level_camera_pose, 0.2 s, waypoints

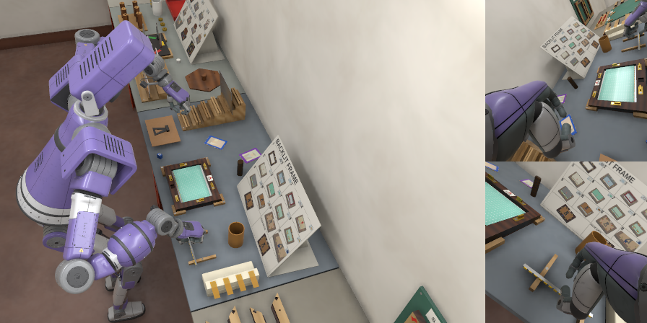R -122 1349 857, -2 100 0, 92 2 40, 7, tips 17 31 106, 18 63 108, 6 43 74, -10 41 66. L -203 1206 1379, 7 100 -3, -89 8 45, 5, tips 17 -32 106, 18 -61 108, 7 -43 74, -10 -40 66. Base. Camera 1388, 3 73 68, 100 -4 0
R469837464498600500592502540007t500500500i500500500m500500500r500500500 L449801595507600497411508545005t500500500i500500500m500500500r500500500 B500500500

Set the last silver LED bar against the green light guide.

R469838464497600499594503535007t500499500m500501500
